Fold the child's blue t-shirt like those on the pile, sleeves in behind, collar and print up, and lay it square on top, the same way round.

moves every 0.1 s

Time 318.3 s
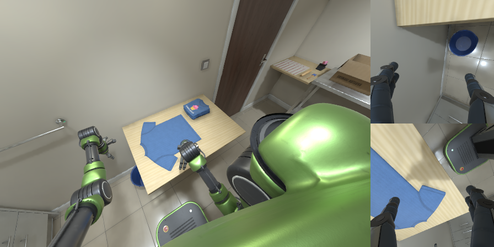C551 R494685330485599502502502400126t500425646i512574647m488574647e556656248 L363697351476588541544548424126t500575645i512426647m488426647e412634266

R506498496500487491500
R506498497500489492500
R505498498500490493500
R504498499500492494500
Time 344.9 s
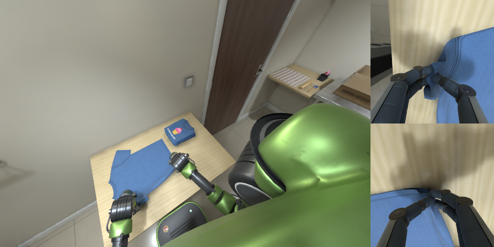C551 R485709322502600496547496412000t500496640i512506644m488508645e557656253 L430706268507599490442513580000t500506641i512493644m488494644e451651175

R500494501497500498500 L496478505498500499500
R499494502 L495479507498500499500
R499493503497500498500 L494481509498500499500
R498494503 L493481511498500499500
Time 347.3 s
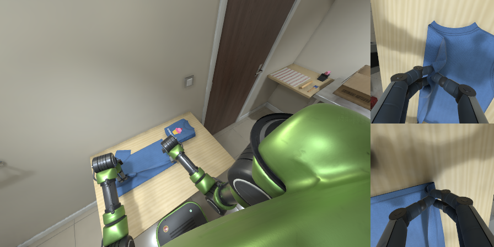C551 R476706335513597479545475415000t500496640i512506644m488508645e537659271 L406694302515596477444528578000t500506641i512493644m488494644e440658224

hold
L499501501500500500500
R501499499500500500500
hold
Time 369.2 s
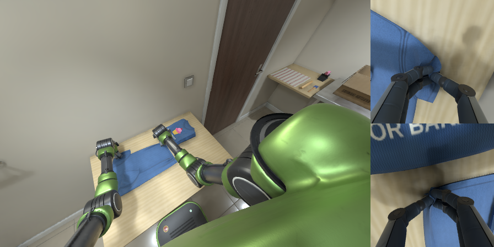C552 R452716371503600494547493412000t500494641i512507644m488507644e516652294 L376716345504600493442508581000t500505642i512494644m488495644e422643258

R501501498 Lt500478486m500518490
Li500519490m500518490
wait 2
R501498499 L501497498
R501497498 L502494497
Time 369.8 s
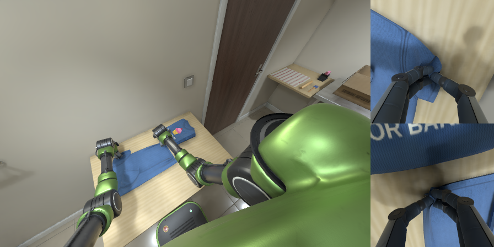C551 R452716371504600493547492412000t500494641i512507644m488507644e516652295 L376716345505600492442509581000t500505642i512494644m488495644e422643259

R501495498 L502492496
R501494498m500482491 L502490496
R501493498i500482491 L504488493501500501500
R502494498502500501500 L506487490502500501500
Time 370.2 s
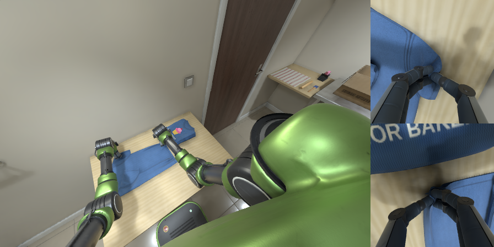C552 R453714370503600493547492412000t500494641i512507644m488507644e516652294 L377713344505600493442509581000t500505642i512494644m488495644e423644256

R502495497503500501500 L508486488502500502500
R503496497503500502500 L509486487503500502500
R503495497503500502500 L509486486503500502500
R503495497503500502500 L510487486503500502500
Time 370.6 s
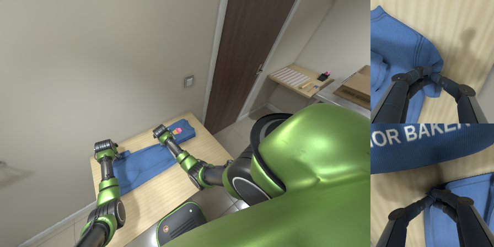C551 R453713370502600496547496412000t500494641i512507644m488507644e518653292 L380709340503600496442505581000t500505642i512494644m488495644e426649250

R502495497503500502500 L509486486503500502500
R502496496503500502500 L509486487503500502500
R503496497503500502500 L509486486503500502500
R503496497503500502500 L509487487503500502500
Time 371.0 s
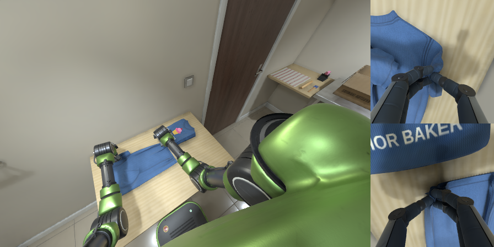C551 R454712369499600499547500412000t500494641i512507644m488507644e520654289 L382704336500600499441501581000t500505642i512494644m488495644e430652244

R503496497503500502500 L509486487503500502500
R503496497503500502500 L509487486502500502500
R503495497503500502500 L509486486502500502500
R502495497503500502500 L509487486503500502500
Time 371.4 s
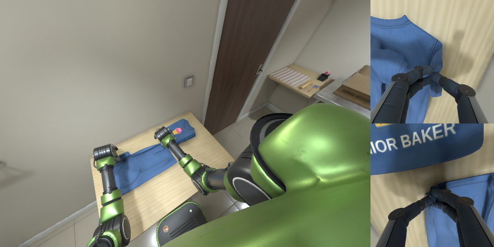C551 R454711369497600503547504412000t500494641i512507644m488507644e522655287 L385700332498600503442497581000t500505642i512494644m488495644e433654238

R503496496503500501500 L509487486503500502500
R503496496503500501500 L509487486503500502500
R502495496503500502500 L509486487503500502500
R502496497503500502500 L509487487503500502500
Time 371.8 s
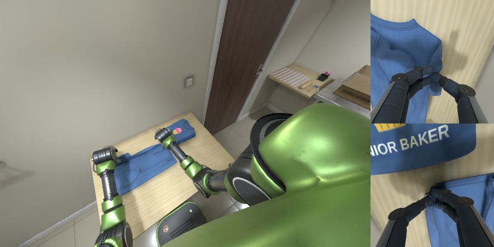C551 R455709368496600506547507412000t500494641i512507644m488507644e524656285 L388696328495600506442492581000t500505642i512494644m488495644e436656232

R502498496503500502500 L509493487503500502500
R503499496504500502500 L509500487503500502500
R503500496504500502500 L508505488503500502500
R503501496504500503500 L508507488504500502500
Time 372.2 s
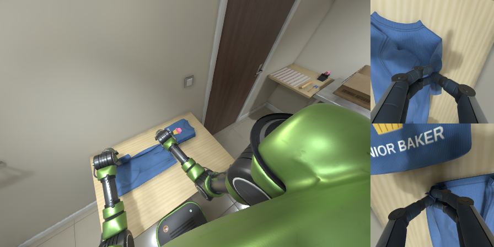C551 R456709367493599510547512413000t500494641i512507644m488507644e526657282 L390695324493599510442488580000t500505642i512494644m488495644e438658226

R503501495504500503500 L508507488504500503500
R503501495504500503500 L508508488504500503500
R503501495504500502500 L508508488504500503500
R503501496503500502500 L507508488504500502500
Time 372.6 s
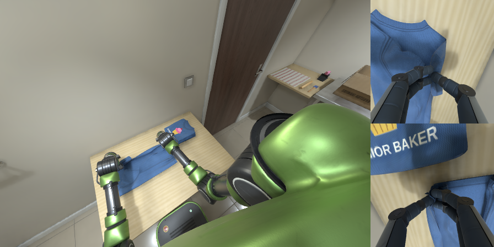C551 R456710366490598514546517413000t500494641i512507644m488507644e529658279 L393697321490598514442483580000t500505642i512494644m488495644e441659220

R502501496503500502500 L508509488503500502500
R503502496503500503500 L508508488503500502500
R503502495504500503500 L508508488504500503500
R503501495504500503500 L508508488504500503500
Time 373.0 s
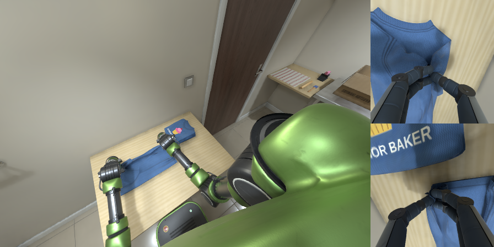C551 R457710365488598518546521414000t500494641i512507644m488507644e531658277 L395700317487598518443478579000t500505642i512494644m488495644e444659213

R503501495504500503500 L508508488504500502500
R503501495504500502500 L508508488504500502500
R503501496504500502500 L508508488504500502500
R503501496504500502500 L508508488504500502500
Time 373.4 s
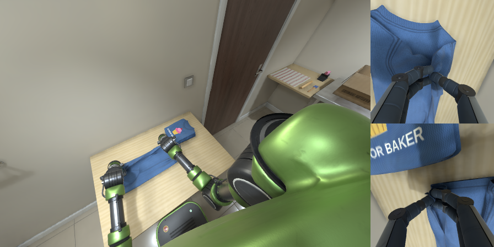C551 R458711364485596522545527415000t500494641i512507644m488507644e534659274 L397703314485596522443473578000t500505642i512494644m488495644e447659207

R503501496504500503500 L508508488503500503500
R503501496504500503500 L508508488503500503500
R503501496504500503500 L508508488503500503500
R503501496503500502500 L508507489504501502500
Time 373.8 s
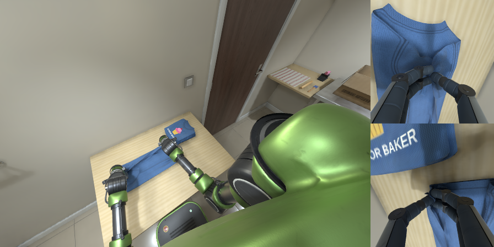C551 R458711363482595526544532416000t500494642i512507644m488507644e536659271 L400706310482595526444469577000t500505642i512494644m488495644e449658201

R502501496 L506505492
R501500498 L503503495
hold
hold
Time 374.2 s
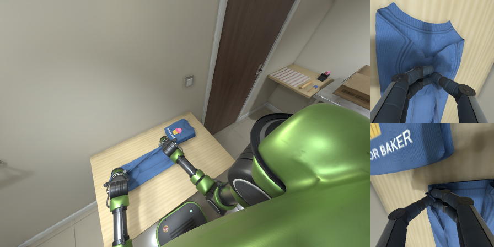C551 R459711362481594528544533417000t500494642i512507644m488507644e537659270 L401708308481594528445466576000t500505642i512494644m488495644e450658197

hold
hold
R501498498 L501499498
R501496498 L502499497
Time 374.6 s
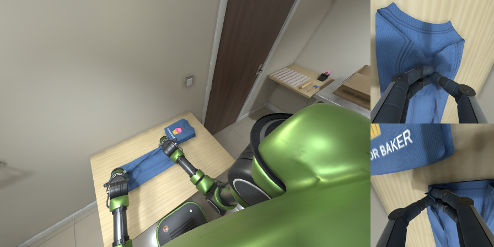C551 R459711362481594528544533417000t500494642i512507644m488507644e537659270 L401708308481594528445466576000t500505642i512494644m488495644e450658197

R502495497 L503500495500499500500
R502494497 L503500495
R502495497 L504500494
R502494498 L504499494
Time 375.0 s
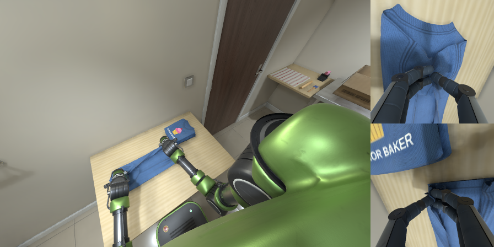C551 R459710361481594528544533417000t500494642i512507644m488507644e538659270 L402708306481594528445466576000t500505642i512494644m488495644e450658196

R502494498 L505500493
R502495497 L505500493
R502498496 L505500493
R503500495 L505499493
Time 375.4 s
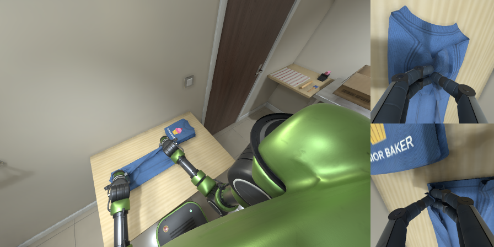C551 R460709361481594528544533417000t500494642i512507644m488507644e538659269 L403708304481594528445466576000t500505642i512494644m488495644e451657194

R504502494 L505500493
R504503494 L505500493
R505503493 L504500493
R505504493 L504499494
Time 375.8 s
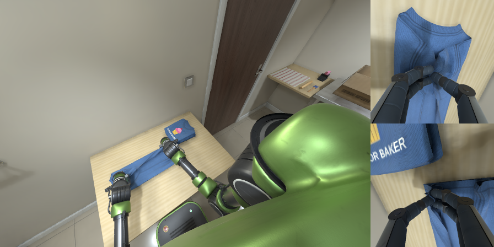C551 R461710359481594528544533417000t500494642i512507644m488507644e540659268 L405708302481594528444466576000t500505642i512494644m488495644e451657191

R505504493 L503499494
R504504494 L503500495
R503502495
hold
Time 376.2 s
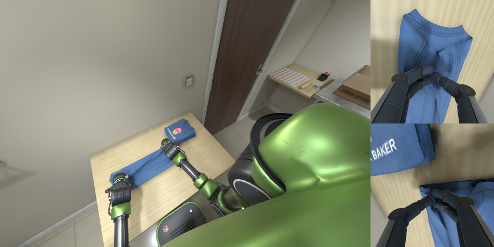C551 R462711357481594528544533417000t500494642i512507644m488507644e541659266 L405708301481594528445466576000t500505642i512494644m488495644e451656190

hold
hold
L501499499
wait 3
L501499499
hold
hold
R501499499498500499500t500517491i500486494m500486494 L501499498498500499500t500480489i500517492m500516492
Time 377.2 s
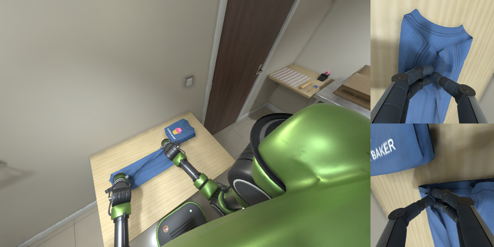C551 R462711357481594528544533417000t500494642i512507644m488507644e541659266 L406708301481594528445466576000t500505642i512494644m488495644e451656190

R501499498495500497500t500514493i500488495m500488495 L502499497495500497500t500492496i500507497m500506497
R502499498493500495500t500509496i500493497m500493497 L502499497493500496500t500505502i500496501m500495501
R502499497492500495500t500498501i500503501m500502501 L502500497492500495500t500511503i500491502m500490502
R502499497492500495500t500490503i500509502m500509502 L502500497492500494500t500514504i500488502m500487502
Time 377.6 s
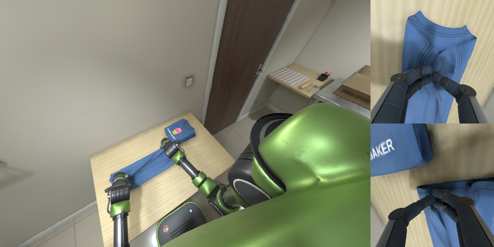C551 R463711357485597521545526415000t500493642i512507645m488507644e539659268 L406708300485596522443473578002t500510643i512491645m488491645e451657192

R502499496492500495500t500488503i500510502m500510502 L502499497491500494500t500509503i500492502m500492502
R502499497492500494500t500487503i500511502m500511502 L503499496491500494500t500506501i500494501m500494501
R502499497492500494500t500494501i500506501m500506501 L503499497492500495500t500504500i500496500m500496500
R502499497492500494500t500495500i500505500m500505500 L502500497492500495500t500504500i500496500m500496500
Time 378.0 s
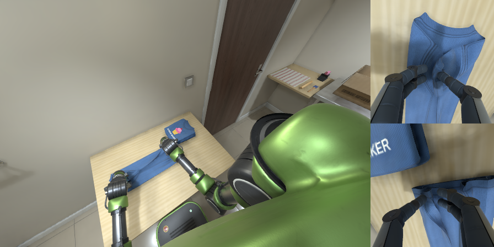C551 R463711355491599512547515413022t500480645i512519647m488518647e536659271 L407708299491599512442485580022t500520646i512481647m488481647e450658196

R502499497491500495500t500496500i500504500m500504500 L502500496492500495500i500497500
R502499497491500495500t500496500i500504500m500505500 L502500497492500494500t500504500i500496500m500496500
R502499497492500494500t500496500i500504500m500504500 L502500496491500494500
R502499497492500494500t500496500i500504500m500504500 L502500497491500494500t500505500i500495500m500495500
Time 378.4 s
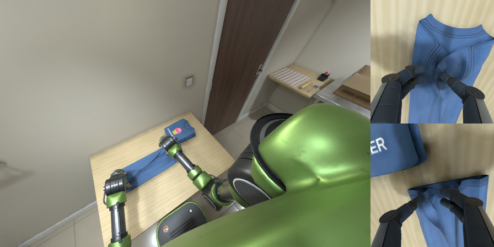C551 R464711354497600503547504412031t500475645i512523647m488523647e533659275 L408708298498600503441496581030t500524646i512477647m488477647e449658201

R502499497492500495500m500503500 L502499497492500495500
R501499498494500497500i500502500
R501499498 L501499498497500498500
R501499498499500499500
